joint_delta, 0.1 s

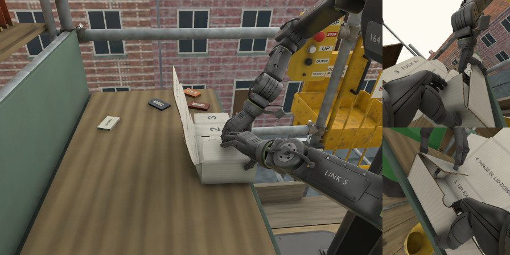R joints 15 51 -62 116 8 -51 52, 378 -159 33, -2 -1 -100, 94 35 -2, 45, tips 13 12 104, 17 74 105, 3 67 105, -11 64 102, -24 66 92. L joints 43 38 -89 105 2 -13 47, 413 -35 101, 21 -42 -88, -40 79 -47, 65, tips 12 -1 104, 17 -79 106, 3 -78 105, -10 -78 102, -23 -78 91. Torso joints 840. Base. Camera 605 507 559, -10 -83 -56, -99 11 1

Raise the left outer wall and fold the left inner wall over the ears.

R503498497492510500495499t500500500i500498500m500499501r500500500l500500500 L711427297466673455495481t500494500i500510499m500512500r500513500l500512501 B500500500
